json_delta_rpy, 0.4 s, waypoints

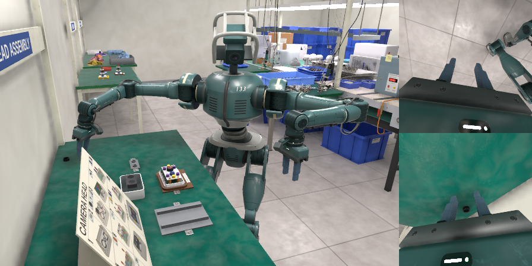R 425 -597 864, 9 -21 -97, 99 13 7, 39. L 378 318 897, -1 1 -100, -72 -69 0, 45. Base. Camera 1410 350 1434, -87 -33 -36, -35 94 0

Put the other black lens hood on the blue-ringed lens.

{"right": {"position": {"x": 0.7, "y": -93.3, "z": -15.4}, "rotation": {"roll": -4.1, "pitch": 2.6, "yaw": 11.7}}, "left": {"position": {"x": 0.0, "y": 0.3, "z": -0.8}}}
